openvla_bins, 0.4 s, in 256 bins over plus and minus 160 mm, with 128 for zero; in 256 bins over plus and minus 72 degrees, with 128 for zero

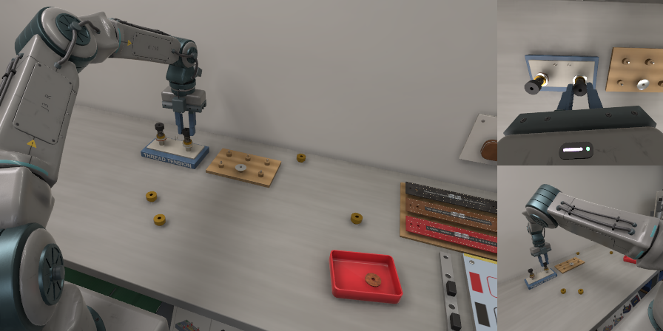R -178 -102 1023, -3 82 58, 97 15 -17, 24. Base. Camera 1435, 3 -81 -58

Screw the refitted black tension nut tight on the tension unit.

128 128 128 128 128 128 90 128 128 128
